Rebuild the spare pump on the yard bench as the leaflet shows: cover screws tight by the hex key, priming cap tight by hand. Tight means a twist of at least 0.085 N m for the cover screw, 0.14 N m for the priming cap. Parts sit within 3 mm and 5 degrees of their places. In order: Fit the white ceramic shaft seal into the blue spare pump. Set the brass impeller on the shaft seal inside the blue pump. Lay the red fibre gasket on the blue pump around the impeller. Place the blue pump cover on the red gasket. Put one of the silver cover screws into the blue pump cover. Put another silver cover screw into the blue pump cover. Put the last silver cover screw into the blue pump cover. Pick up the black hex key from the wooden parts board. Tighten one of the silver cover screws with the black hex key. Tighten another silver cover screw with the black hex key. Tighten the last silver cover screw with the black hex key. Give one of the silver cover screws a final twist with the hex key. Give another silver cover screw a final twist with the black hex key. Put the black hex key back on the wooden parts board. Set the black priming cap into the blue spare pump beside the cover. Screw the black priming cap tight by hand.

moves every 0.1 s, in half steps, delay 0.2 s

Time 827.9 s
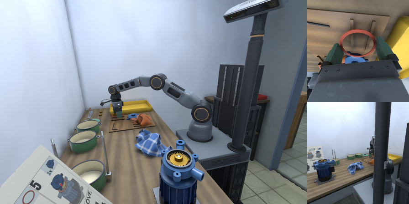C517 R433596491500600500451500587088e511530463

R549452410
R551456409
R552462408
R553466405
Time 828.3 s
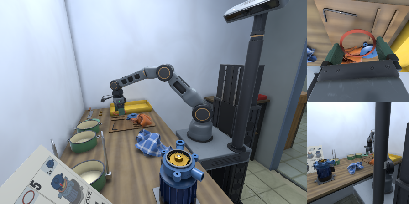C517 R442586473500600500451500587088e522515454

R552468404
R552470404
R552472404
R552474404
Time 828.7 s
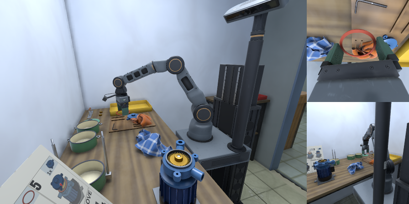C517 R454579452500600500451500587088e534506445

R554474403
R554474403
R553476401
R553480401
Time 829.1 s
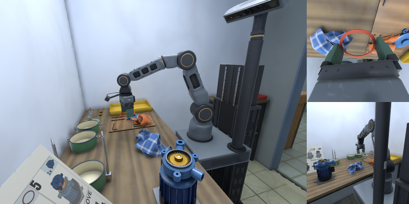C517 R465573432500600500451500587088e546501439

R554480403500498500500
R554480403
R554480400
R554482400
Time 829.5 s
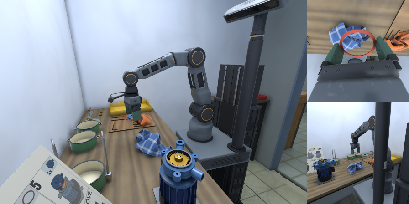C517 R476569411499600500451499587088e554499436

R554484400
R553484401
R554484400
R554486400
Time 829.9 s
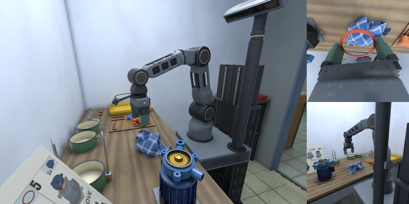C517 R487565390499600500451499587088e558498433

R553488398
R553490398
R554490400
R554492400
